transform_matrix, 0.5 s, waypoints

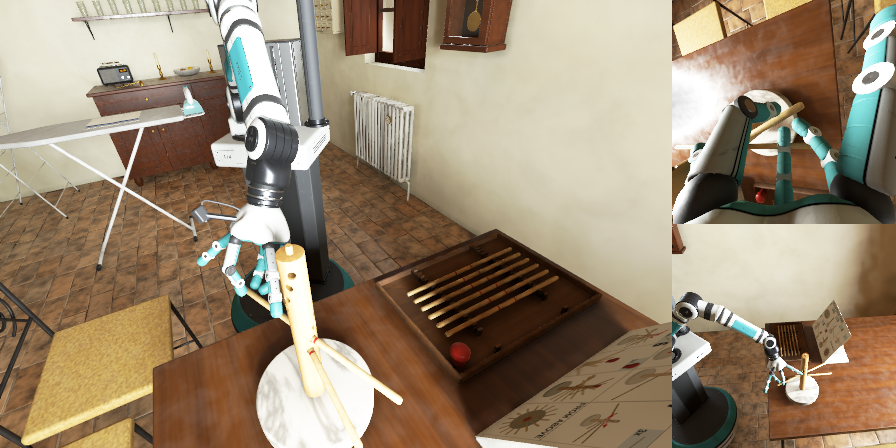R 668 278 192, 41 -15 -90, -79 43 -44, 22, tips 0 -19 147, 111 -36 131, 11 15 146, -11 16 147, -109 -36 132. Base. Camera 1034 552 589, -80 -24 -55, -24 97 -7
matrix: -0.449 -0.792 0.415 0.668 -0.892 0.427 -0.149 0.278 -0.059 -0.437 -0.898 0.192; gripper: 0.022; thumb: 0.000 -0.019 0.147; index: 0.111 -0.036 0.131; middle: 0.011 0.015 0.146; ring: -0.011 0.016 0.147; little: -0.109 -0.036 0.132
base: 0.000 0.000 0.000

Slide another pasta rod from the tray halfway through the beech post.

matrix: -0.383 -0.818 0.430 0.626 -0.922 0.364 -0.129 0.250 -0.051 -0.446 -0.894 0.224; gripper: 0.004; thumb: 0.000 -0.007 0.141; index: 0.108 -0.035 0.132; middle: 0.004 0.006 0.142; ring: -0.004 0.006 0.142; little: -0.107 -0.035 0.133
